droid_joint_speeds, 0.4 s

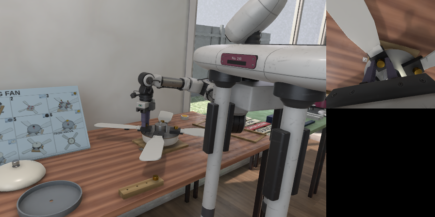R joints 23 99 -76 118 -75 98 -127, 574 248 106, 1 0 -100, 68 -73 0, 26. Torso joints 505. Base. Camera -510 637 490, 88 -39 -25, -40 -92 4

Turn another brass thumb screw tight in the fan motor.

[0.04, 0.24, -0.14, -0.01, 0.15, -0.22, 2.17, 0.90, 0.000, 0.000, 0.000, 0.000]
